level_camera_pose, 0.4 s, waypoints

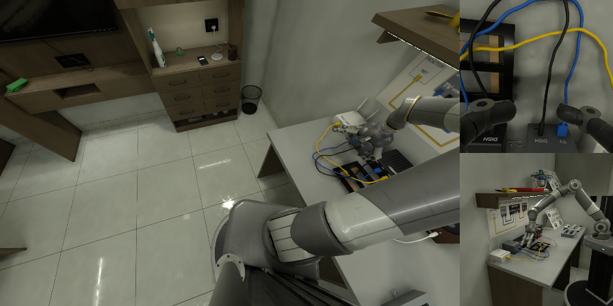R 614 636 406, 1 100 9, -36 -8 93, 47, tips 0 -36 159, 30 125 156, 0 34 160, -30 122 159. Base. Camera 741, 0 86 51, 100 0 0
R654659351501600509464492593047t500500500i500500500m500500500r500500500 B500500500

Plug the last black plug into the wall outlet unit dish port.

R640651334500600501468499595048t500499499r500503497 B500500499
